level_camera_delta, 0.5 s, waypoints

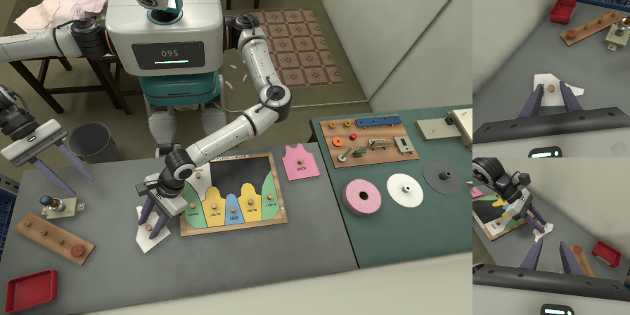R -373 646 235, 56 64 -52, -68 0 -74, 44. L -219 778 154, -43 79 -44, -71 0 70, 45. Base. Camera 805, 5 89 45, 100 -5 0

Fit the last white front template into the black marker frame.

R500500500 L500499500500500500456
